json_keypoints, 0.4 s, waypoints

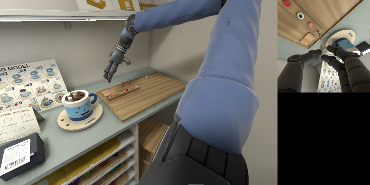R 616 -587 169, 31 41 -86, -41 87 27, 3, tips 0 -16 175, 15 18 179, -15 3 175. Base. Head -60 32. Camera 98 -86 492, 43 -73 -53, -86 -51 0
{"arm": {"points": [579.0, -636.5, 272.3, 620.5, -597.0, 166.2, 610.8, -576.6, 172.6], "thumb": [0.0, -15.6, 175.5], "index": [15.2, 18.0, 178.9], "middle": [-15.2, 2.8, 174.5]}, "base": [0.0, 0.0, 0.000], "head": [-1.040, 0.553]}

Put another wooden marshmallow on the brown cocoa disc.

{"arm": {"points": [613.7, -531.1, 279.2, 641.9, -475.7, 176.0, 630.0, -461.0, 182.6], "thumb": [0.0, -7.4, 172.3], "index": [15.2, 4.0, 172.9], "middle": [-15.2, 2.5, 174.4]}, "base": [-0.1, 0.0, 0.000]}
